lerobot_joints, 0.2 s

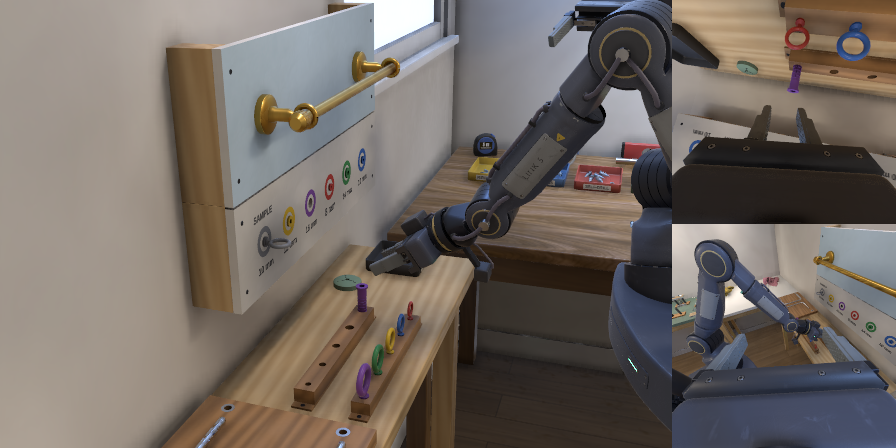R joints -21 -49 -15 113 23 73 127, 223 -210 458, 54 77 -35, 82 -58 -2, 110. L joints -43 47 -17 108 12 -21 -6, 551 -80 122, 73 -40 -56, 41 91 -12, 36. Torso joints 475. Camera 519 1079 638, 9 -93 -36, -100 -9 -3
{"right_j1.pos": -20.7, "right_j2.pos": -49.1, "right_j3.pos": -14.7, "right_j4.pos": 112.6, "right_j5.pos": 22.7, "right_j6.pos": 73.3, "right_j7.pos": 127.2, "right_grip.pos": 100, "left_j1.pos": -42.7, "left_j2.pos": 47.2, "left_j3.pos": -16.7, "left_j4.pos": 108.4, "left_j5.pos": 11.6, "left_j6.pos": -20.8, "left_j7.pos": -5.8, "left_grip.pos": 33, "t1.pos": 474.5}

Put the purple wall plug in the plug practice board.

{"right_j1.pos": -20.7, "right_j2.pos": -49.1, "right_j3.pos": -14.7, "right_j4.pos": 112.6, "right_j5.pos": 22.7, "right_j6.pos": 73.3, "right_j7.pos": 127.2, "right_grip.pos": 100, "left_j1.pos": -43.1, "left_j2.pos": 49.3, "left_j3.pos": -19.5, "left_j4.pos": 104.2, "left_j5.pos": 9.7, "left_j6.pos": -12.5, "left_j7.pos": -9.2, "left_grip.pos": 33, "t1.pos": 474.6}
